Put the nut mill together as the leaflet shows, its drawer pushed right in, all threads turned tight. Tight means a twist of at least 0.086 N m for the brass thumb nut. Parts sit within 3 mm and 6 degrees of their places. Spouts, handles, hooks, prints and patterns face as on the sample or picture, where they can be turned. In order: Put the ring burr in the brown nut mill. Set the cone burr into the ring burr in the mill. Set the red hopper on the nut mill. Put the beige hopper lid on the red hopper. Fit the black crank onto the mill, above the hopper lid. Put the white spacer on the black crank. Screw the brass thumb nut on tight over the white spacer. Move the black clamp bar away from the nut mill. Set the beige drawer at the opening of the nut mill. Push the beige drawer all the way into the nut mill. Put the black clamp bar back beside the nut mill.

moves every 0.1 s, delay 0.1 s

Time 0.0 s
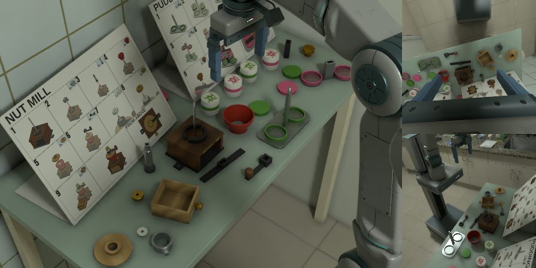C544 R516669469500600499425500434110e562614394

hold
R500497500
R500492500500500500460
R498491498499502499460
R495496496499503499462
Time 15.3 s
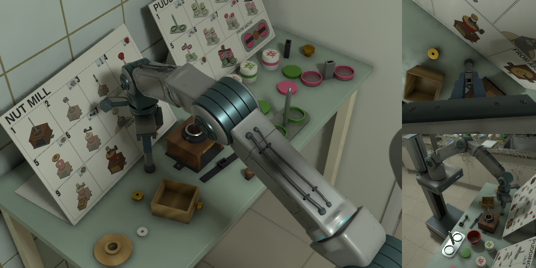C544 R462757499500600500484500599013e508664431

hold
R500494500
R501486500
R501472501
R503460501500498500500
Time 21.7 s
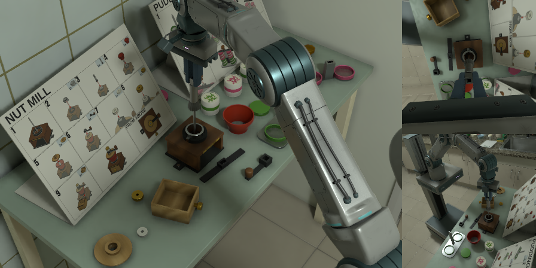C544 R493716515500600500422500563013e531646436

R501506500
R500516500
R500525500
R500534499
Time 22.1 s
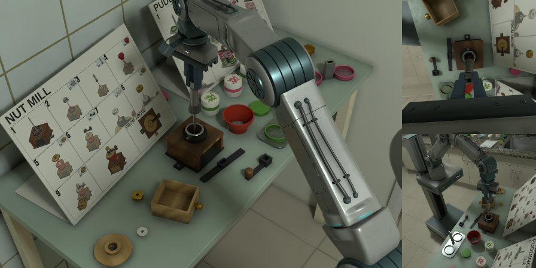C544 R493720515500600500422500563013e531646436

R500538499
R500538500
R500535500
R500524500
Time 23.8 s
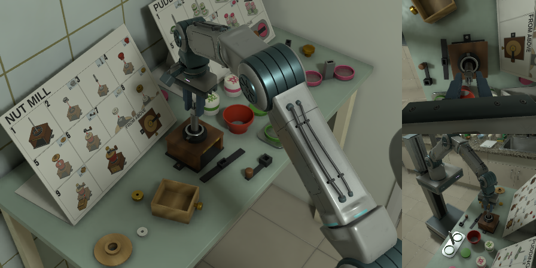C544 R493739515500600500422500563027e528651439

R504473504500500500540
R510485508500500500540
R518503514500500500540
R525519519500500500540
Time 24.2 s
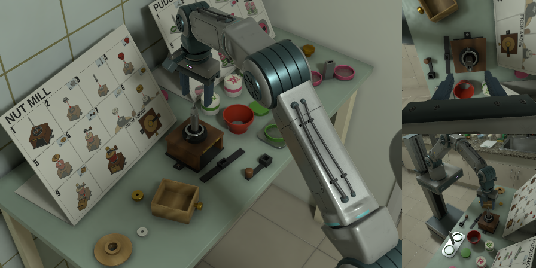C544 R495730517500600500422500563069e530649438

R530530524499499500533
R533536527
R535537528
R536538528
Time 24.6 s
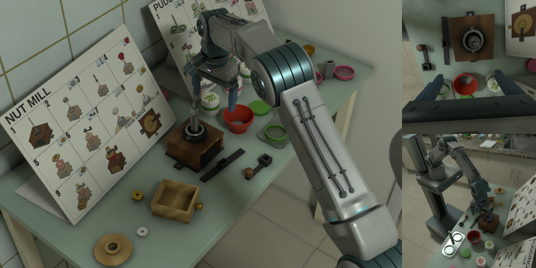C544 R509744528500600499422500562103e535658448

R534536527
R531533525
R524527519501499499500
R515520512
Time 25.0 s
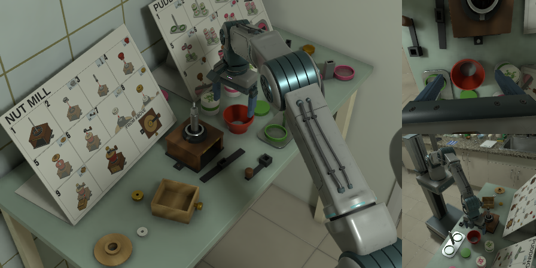C544 R522758538500600499421500562103e540669457

R507512505
hold
hold
hold
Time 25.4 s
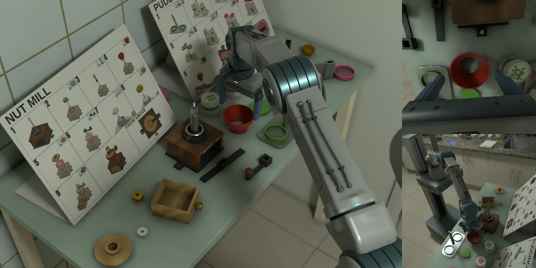C544 R524761539500600500421500561103e541671458

hold
R500503500
R500507500
R500513500
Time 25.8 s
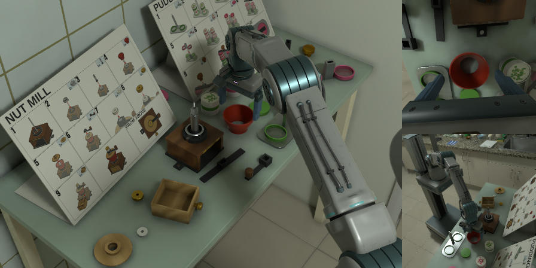C544 R524762539500600500421500561103e541671458

R499515500
R500514500
R500510500
hold
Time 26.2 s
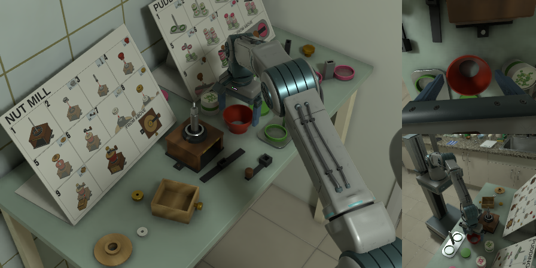C544 R523767539500600500421500561103e540674459

hold
hold
R500500500500500500460
R500500500500500500460
R500500500500500500460
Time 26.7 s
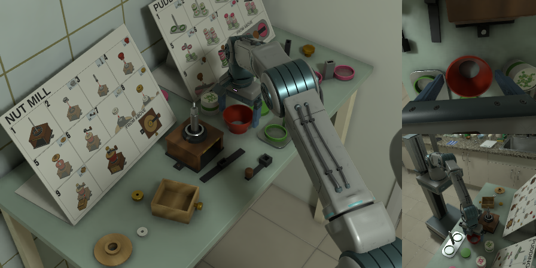C544 R524768539500600500421500561100e540674459

R500500500500500500490
R500500500500500500490
R500500500500500500490
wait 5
R500494500
R500486500
R498472499
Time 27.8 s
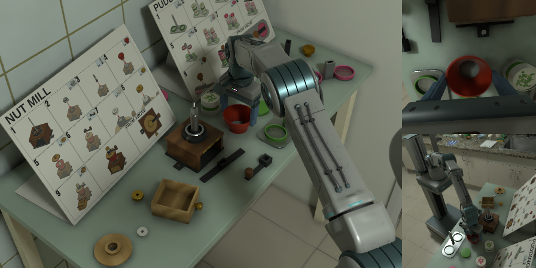C544 R523767539500600500421501561087e540674459

R497460497
R493450494
R489446491
R483446487
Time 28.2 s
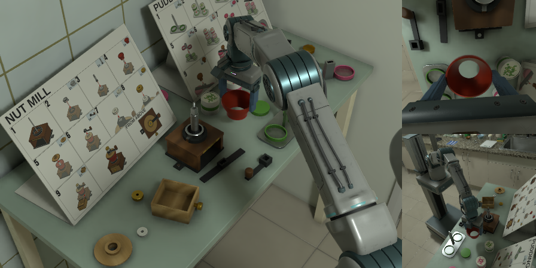C544 R522750538500600500421500561087e541667456

R478449483
R473453479
R470457476
R467460474
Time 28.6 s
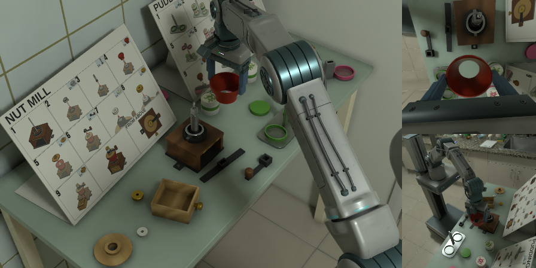C544 R511728529500600500421500561087e537654446

R466463472
R467467474
R470474476
R476489481
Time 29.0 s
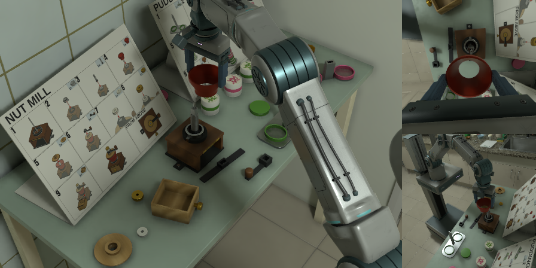C544 R499716520501600500421501561087e533649440

R483505486
R491514493
R497514497
R499509499
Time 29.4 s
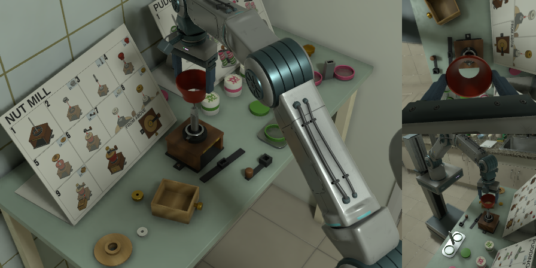C544 R493719515501600500421501561087e530647436

hold
hold
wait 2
R500505500
R500511500
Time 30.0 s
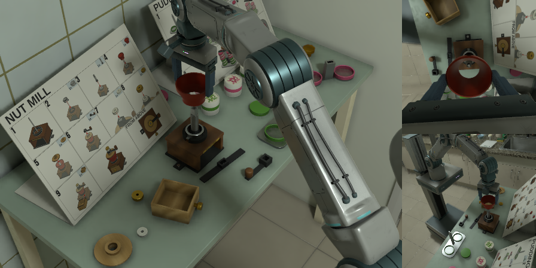C544 R493720515500600500421500561087e530647436

R500522500
R500530500
R501536500
R500537500
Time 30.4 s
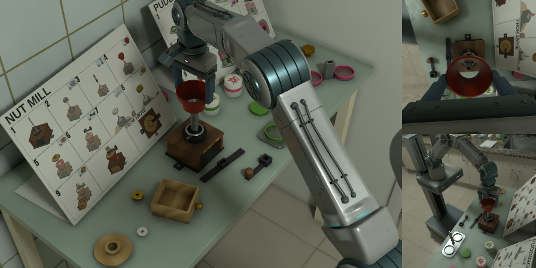C544 R493727515500600500421501561087e529649437

R500535500
R500533499
R500524500
R501516500
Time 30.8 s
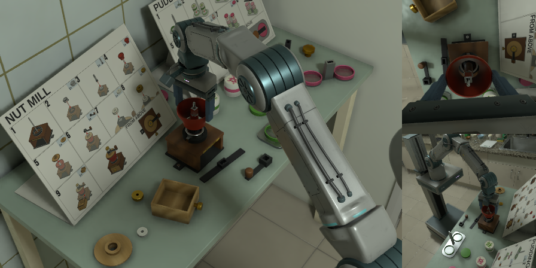C544 R493742515500600500421501562087e527653439

R500509500
R500507500
R500506500
R500505500
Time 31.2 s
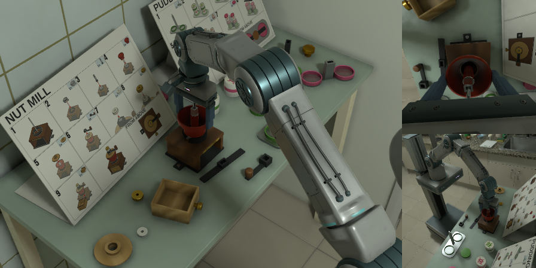C544 R493747515500600500421501561087e526655441

R500503500
hold
hold
R500501500500500500516
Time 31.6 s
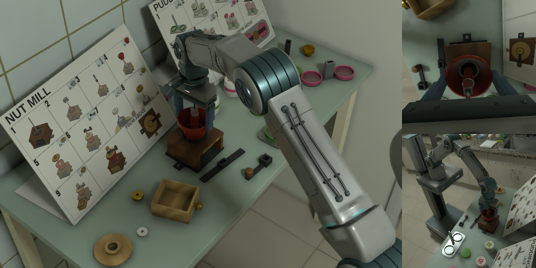C544 R493748515500600500421501561087e526655441

hold
hold
hold
R501496499
R500491499
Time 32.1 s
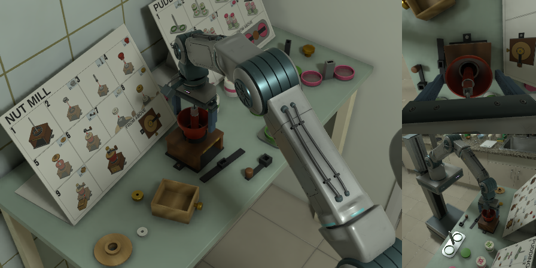C544 R493749515500600500421501561103e526655441

R500479500
R500466500
R499458499
R498460496
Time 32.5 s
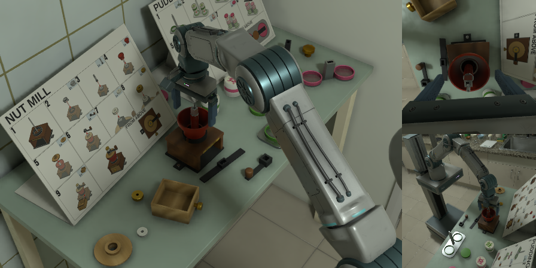C544 R493741515500600500421500561103e527652439

R493473488500500500460
R487489477500500500460
R480504466500500500460
R475513457499500500482
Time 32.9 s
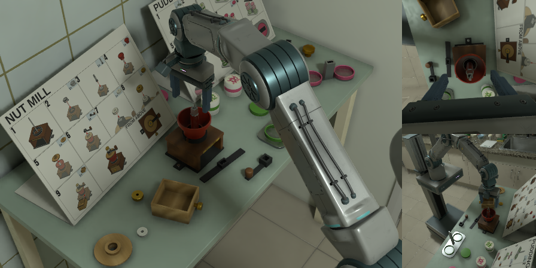C544 R490730511500600500421500562069e528647434

R473517453
R472517451
R471518451
R471518451
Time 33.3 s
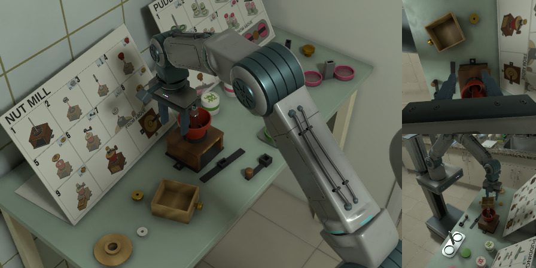C544 R480736493500600499421501562051e524642425

R472518451
R472517451
R471517451
R471518452
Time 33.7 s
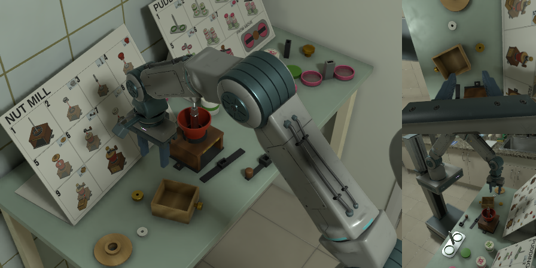C544 R468743473500600499421501562051e518640415

R472518452
R472518451
R472519451
R472520452
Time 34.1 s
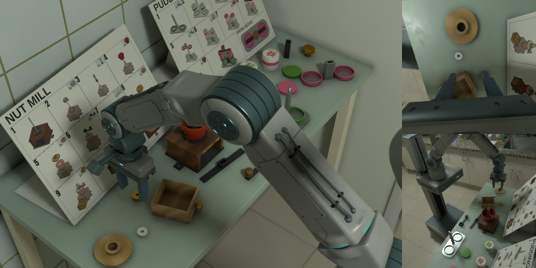C544 R456750454500600499421501562051e512641407

R476524459e483510486
R482531469e483514492
R489532481e485515498
R495525491
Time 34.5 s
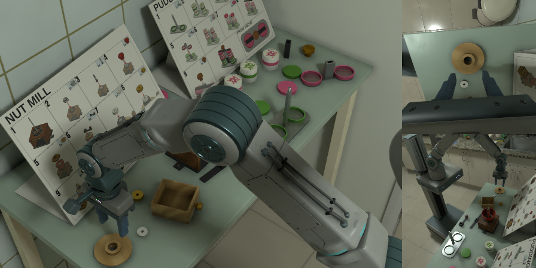C544 R447760437501600500421501562051e505645401

R498514498
hold
hold
hold
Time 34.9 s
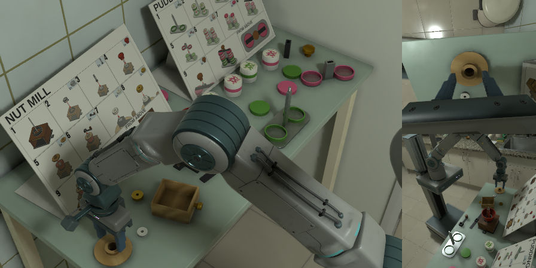C544 R445767435501600499421501562051e501649401

hold
R500503500
R500507500
R500511500
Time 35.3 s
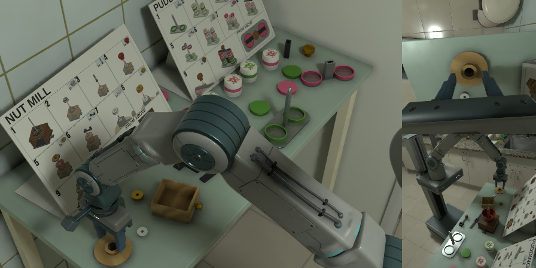C544 R445768435500600499421501562051e501649401

R500513500
R501513500
R500510500
R500505500
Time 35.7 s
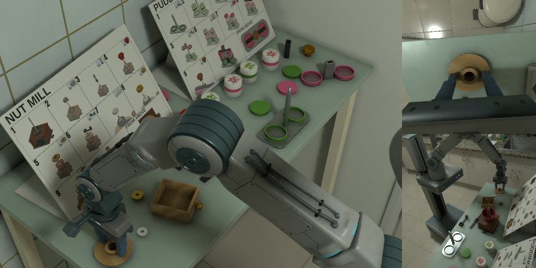C544 R445773435500600499421501562051e499651402

hold
hold
R500500500500500500460
R500500500500500500460
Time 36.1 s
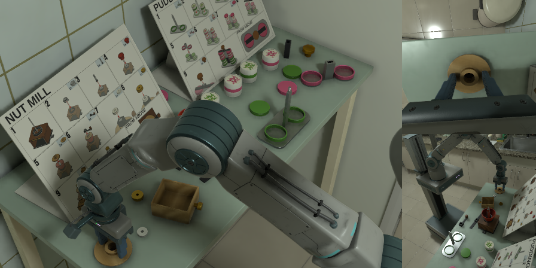C544 R445774435500600499421501562051e499652402

R500500500500500500460
R501500500500500500490
R501500500500500500490
R501500500500500500490
R500500500
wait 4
R500494500
R500487500
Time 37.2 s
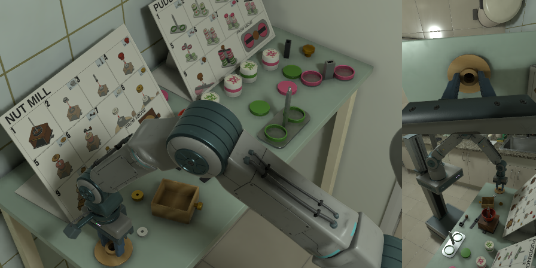C544 R445774435500600499421501562035e499652402

R501474502
R502464504
R506455510
R510452517
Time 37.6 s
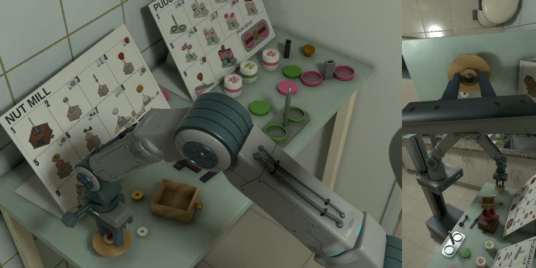C544 R446760436500600499421501561035e504645400

R515454525
R518459531
R522468538
R524474542
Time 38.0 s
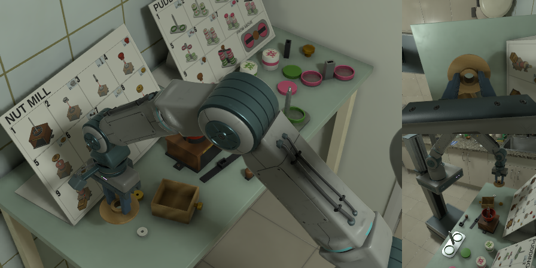C544 R452745446500600499421500561035e511639402

R526480545
R527483546
R528486546
R527485546
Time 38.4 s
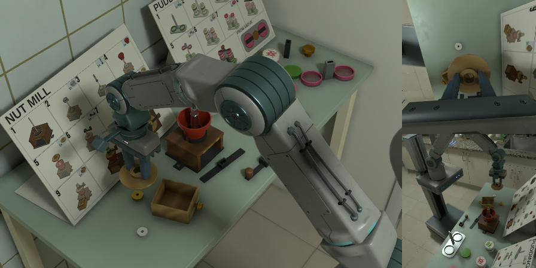C544 R464736466500600499421501562035e519636411

R527485546
R527485546
R527486546
R527485547
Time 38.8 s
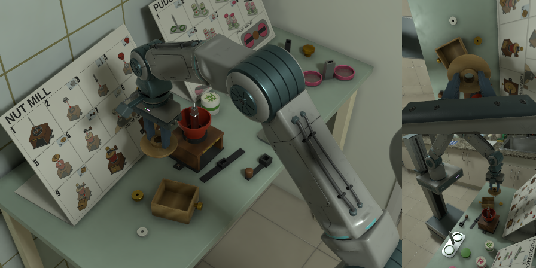C544 R475730485500600499421501561035e523638419

R527485547
R527485546
R526486545
R525486543
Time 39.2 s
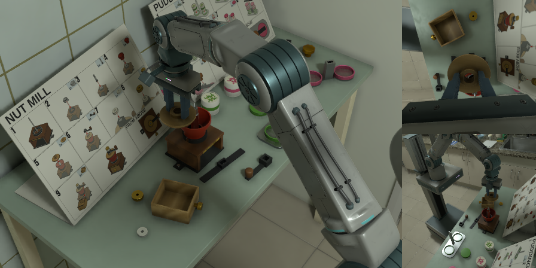C544 R484725501500600499421501561035e526641426

R521493536
R516500527
R509507515
R504510507
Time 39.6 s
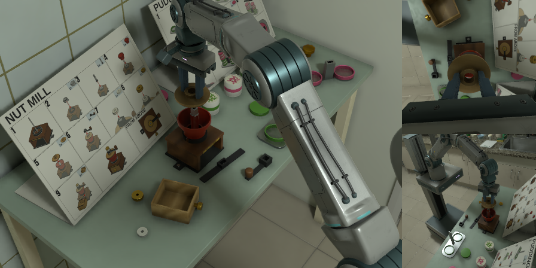C544 R492723514500600499421501561035e529647435

hold
R500503500
hold
hold
R500505500
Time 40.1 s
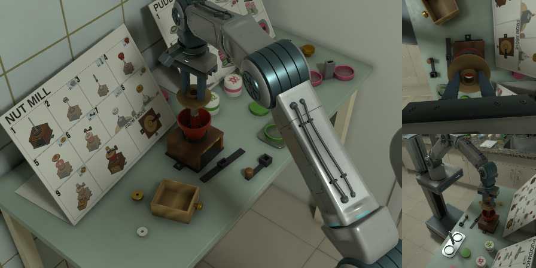C544 R493726515500600499421501561035e529648437

R500513500
R500523500
R500528500
R500525500
